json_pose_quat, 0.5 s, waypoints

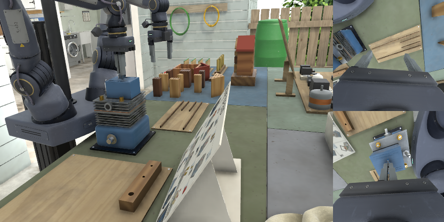R 325 -35 273, 0 0 -100, -100 8 0, 3. L 326 263 274, 0 0 -100, 30 96 0, 92. Base. Camera 926 -805 462, -45 82 -34, 88 47 -5
{"right": {"position": [0.325, -0.035, 0.273], "rotation": [0.001, -0.679, 0.735, -0.001], "gripper": 0.003}, "left": {"position": [0.326, 0.263, 0.274], "rotation": [0.001, -0.150, -0.989, 0.001], "gripper": 0.092}, "base": [0.000, 0.000, 0.000]}

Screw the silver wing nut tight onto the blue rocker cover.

{"right": {"position": [0.325, -0.034, 0.272], "rotation": [0.000, -0.183, 0.983, 0.000], "gripper": 0.000}}
